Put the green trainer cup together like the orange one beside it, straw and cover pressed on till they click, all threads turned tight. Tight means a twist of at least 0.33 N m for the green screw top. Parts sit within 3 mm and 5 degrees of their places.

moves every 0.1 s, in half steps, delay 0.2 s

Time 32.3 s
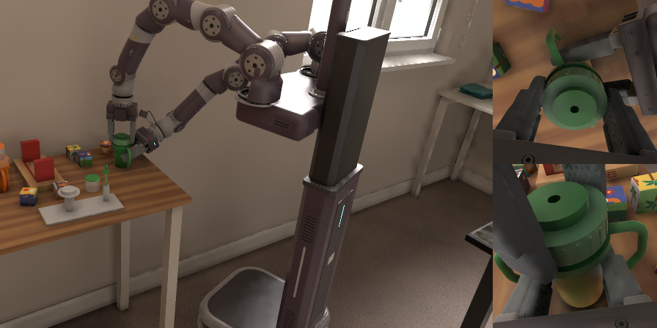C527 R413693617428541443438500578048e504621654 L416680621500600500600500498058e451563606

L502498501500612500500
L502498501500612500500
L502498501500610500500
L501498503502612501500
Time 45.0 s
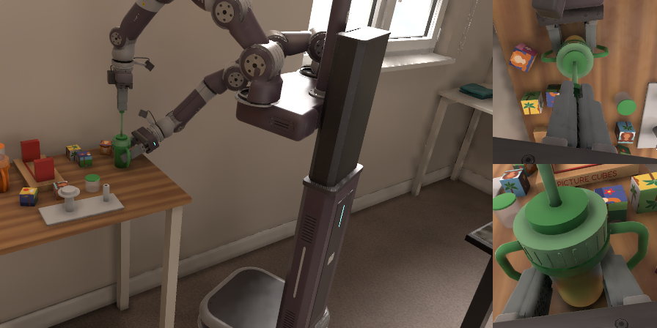C527 R413693617428541443438500578048e504621654 L416651621500600500537500407006e461543602

L502502501
L502522501
L502544501
L502556501
L503560499
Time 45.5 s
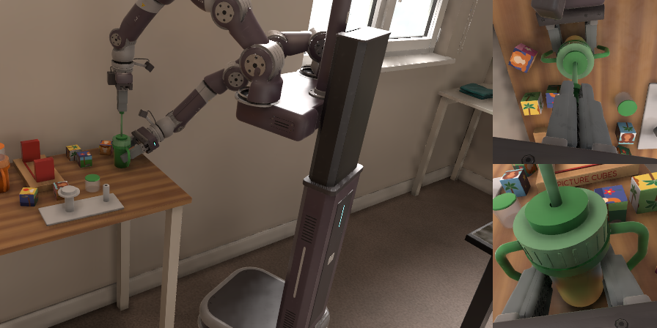C527 R413693617428541443438500578048e504621654 L416653621500600500537500407006e460545603

L503560499
L502556501
L504542502
L504530502
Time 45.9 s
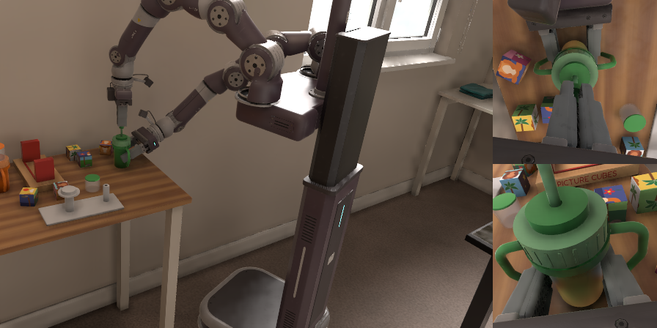C527 R413693617428541443438500578048e504621654 L416666621500600500537500407006e456554604

L504524500
L502526501
L502528501
hold
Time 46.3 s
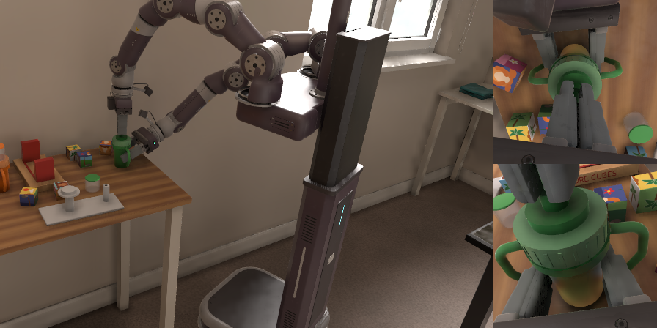C527 R413693618428541444438500579048e504621654 L416673621500600500537500407006e454559605

hold
L502520501
L502510501
L502502501
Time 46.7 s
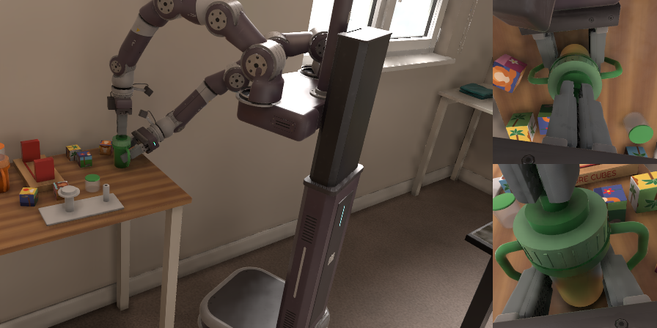C527 R413693618428541444438500579048e504622654 L416673621500600500537500407006e454559605

L504496502
L504494500
hold
hold
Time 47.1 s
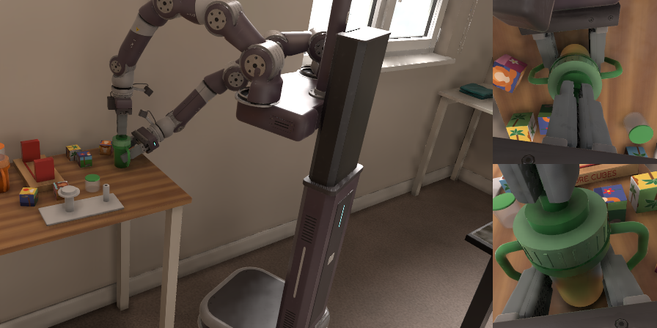C527 R413693618428541443438500579048e504621654 L416672621500600500537500407006e454558605

hold
L504496502501500498524
hold
L502496501500500500500
hold
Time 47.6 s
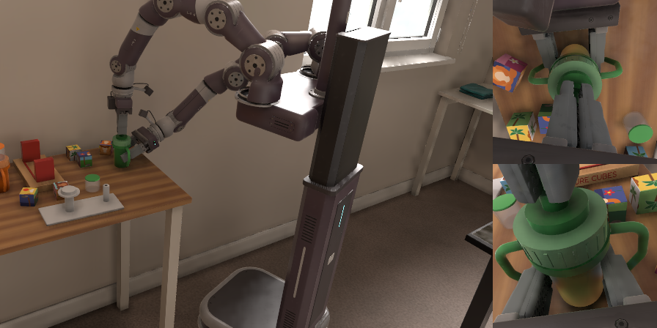C527 R413693617428541443438500578048e504621654 L416672621500600500537500407014e454558605

hold
hold
L503474499500498500500
L503450495500492500510
L501452465501466498500
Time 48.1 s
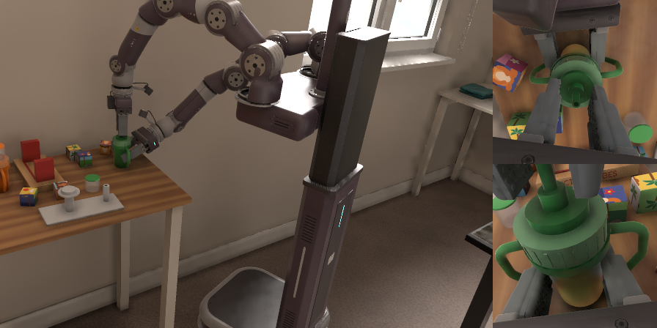C527 R413693617429541443438500578048e504621654 L416671621500600500537500407030e454558605

L500472436504440497517
L500494422511426487500
L500510422520418481508
Re498502499 L498516426524414483500e471514422
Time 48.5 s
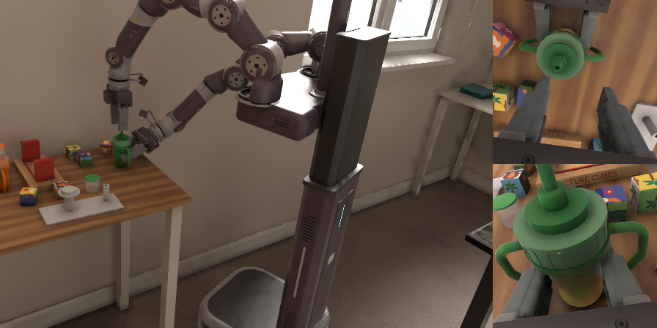C527 R413693617428541443438500578048e504621654 L415664612502600503564501423049e456551599

L496518429523412489507
L496522431523410493500
L495528433523412498500
L491532431523412502500
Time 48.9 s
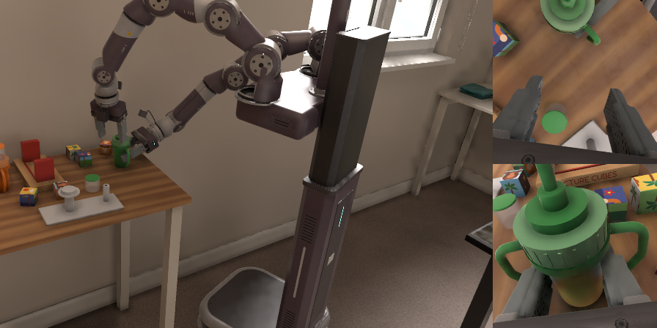C527 R413693617429541443438500578048e504620654 L414668596505597523598500479064e451553582

L487538431522412506500
L483552434520416510500
L481562442516424512500
L483558465510446512500
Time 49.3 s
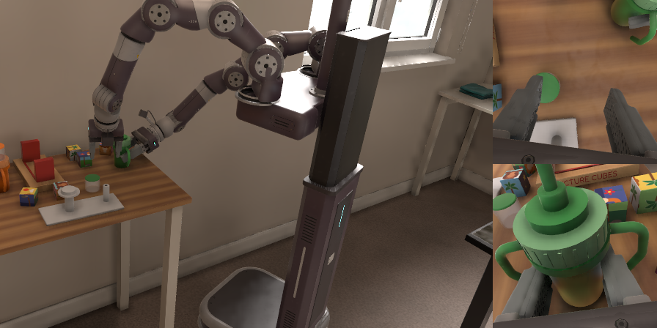C527 R413693617428541443438500578048e504621654 L411676581483592536590499544064e451559566

L485544490505468507500
L490524502502486505500
hold
hold
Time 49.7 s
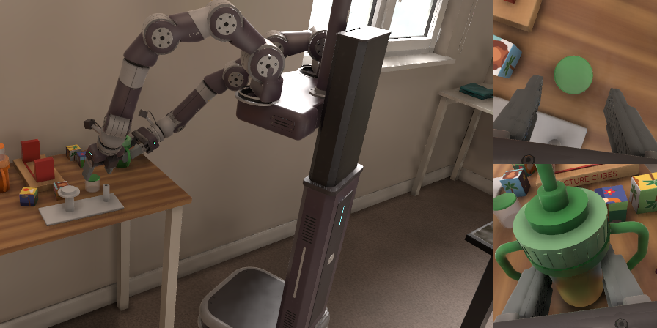C527 R413693617428541443438500578048e504621654 L408688574466588533569499573064e453572561

hold
hold
hold
L494514508
L487530514
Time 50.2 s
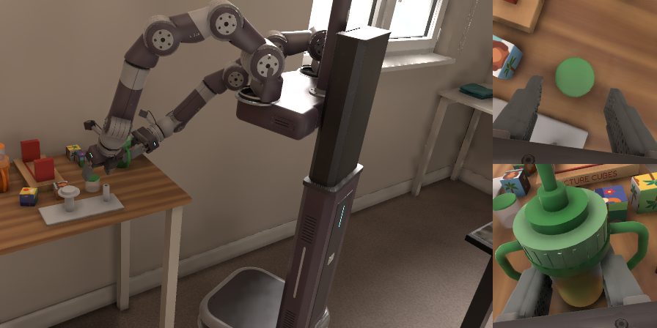C527 R413693617428541443438500578048e504621654 L407688574465588533569500573064e454573561

L483538516
L486538515
L489534514
L491528514
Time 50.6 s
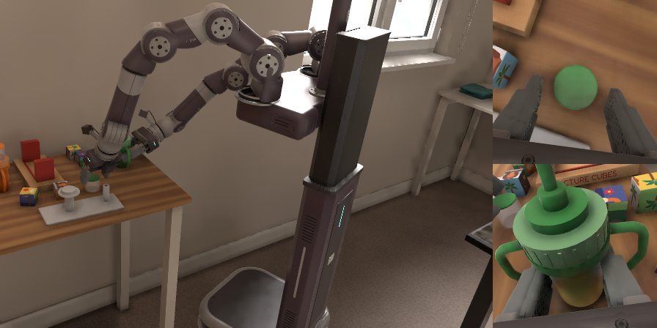C527 R413693617428541443438500578048e504621654 L405694577465588533569500572064e452579562

L494516508
hold
hold
L504496502500500500478
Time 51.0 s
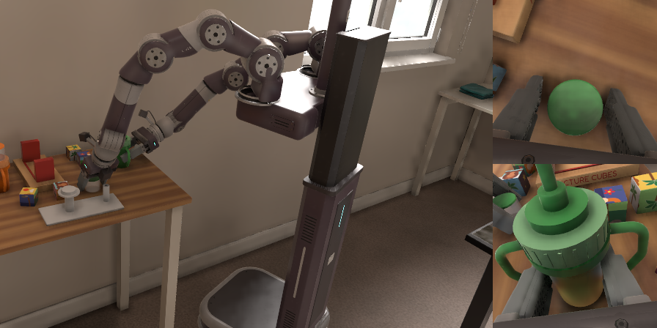C527 R413693617428541443438500578048e504621654 L402700579465588533569500572064e450586564

hold
hold
L503498499
hold
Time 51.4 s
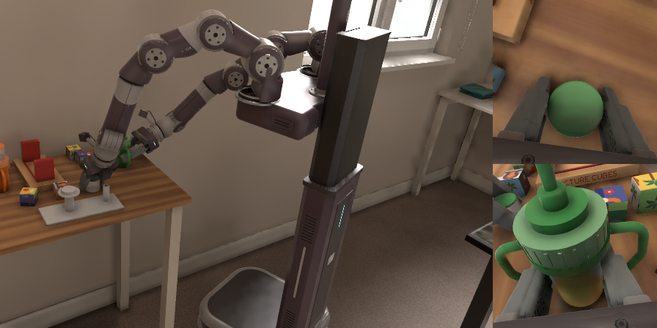C527 R413693617428541443438500578048e504621654 L402700579465588533569500572046e450586565

hold
hold
L502474501
L504450502
L510430512500506500500
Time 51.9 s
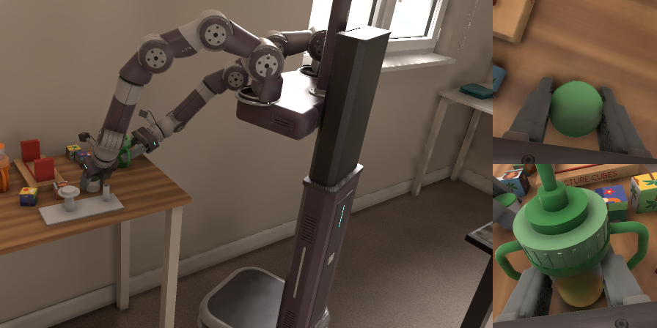C527 R413693617428541443438500578048e504621654 L402700579465588533569500572045e450586564

L516422526500512500500
L527424549500520500500
L539432570501528498500
L547436581501532498500
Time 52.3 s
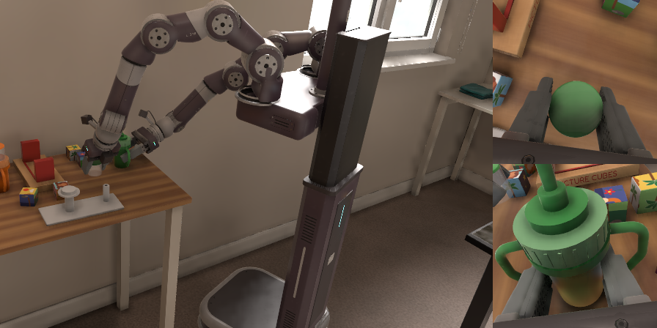C527 R413693617428541443438500578048e504621654 L404685582466588534573501569045e452573566

L548438583501534498500
L549440582501536498500
L546444575503532499500
L537454560503524499500
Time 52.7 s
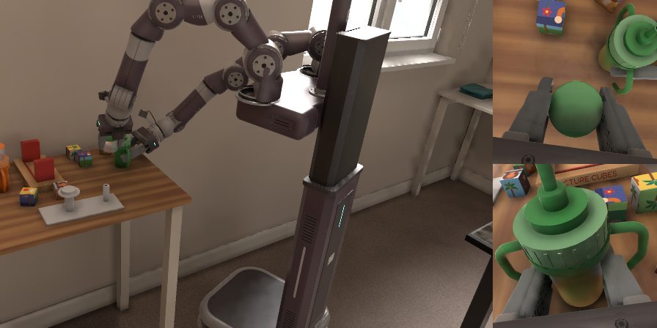C527 R413693617428541443438500578048e504621654 L413672599476588541587500550045e455559574

L526468542500518500500
L515482523500510500500
hold
hold
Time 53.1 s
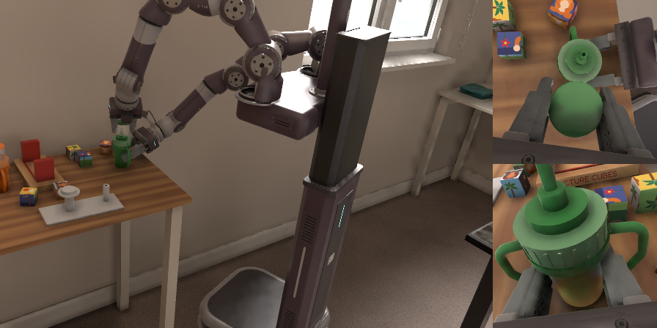C527 R413693617428541443438500578048e504621654 L419664610483588545594500535045e459550581

L502498501
L502498505
L497498521
L488496539
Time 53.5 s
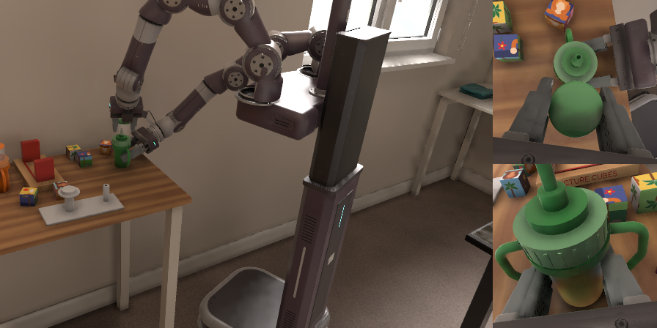C527 R413693617428541443438500578048e504621654 L419663611483588545594500535045e459549582

L485498550
L484502552502500501490
L489520537
L494534517
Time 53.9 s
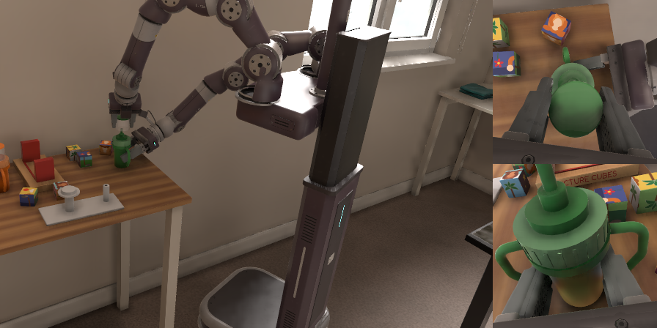C527 R413693617428541443438500578048e504621654 L416664619484588545594500535045e458550587

L500536504
L502528501
L504524500
L504518500
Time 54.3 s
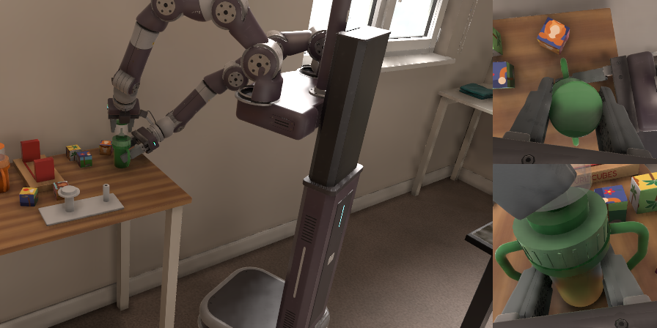C527 R413693617428541443438500578048e504621654 L415671623484588545594499535044e455557590

L503510499
hold
L503500499
hold
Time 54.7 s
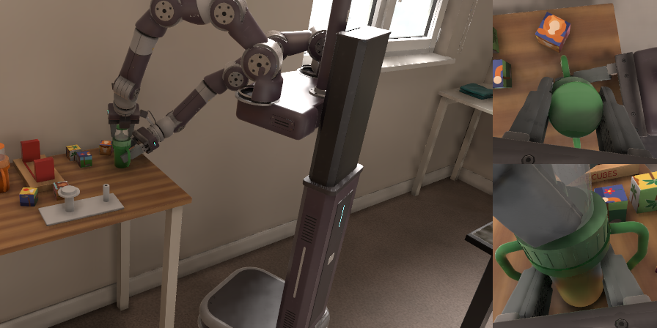C527 R413693617429541443438500578048e504621654 L415674623483587546594500535044e454561590

L504502502
L504512502
L504522502
L504522500
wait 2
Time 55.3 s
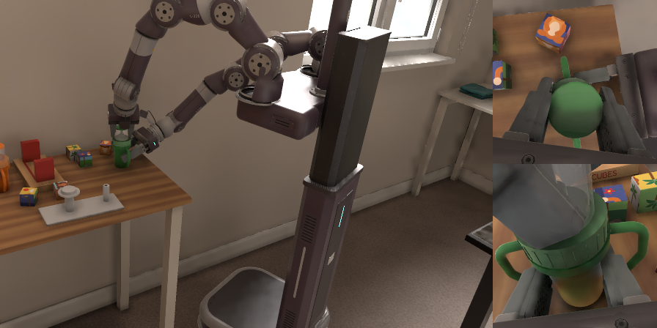C527 R413693617428541443438500578048e504621654 L415674623483587547594500535045e454562590

L503508499
L504498500
L504494500
hold
